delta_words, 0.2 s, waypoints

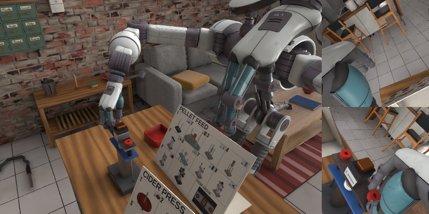R -205 540 793, -1 100 0, -44 0 -90, 18, tips 22 37 153, 34 77 154, 9 74 155. L 149 218 368, 0 100 0, 76 0 65, 119, tips 21 14 152, 30 -130 154, 6 -130 154. Base. Camera 793, -2 51 86, 100 3 0

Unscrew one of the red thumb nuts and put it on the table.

R right 1 up 5 away 1 tipaway 0 close 15t501516495i498491498m500491496 L right 1 up 1 away 1 B500500500
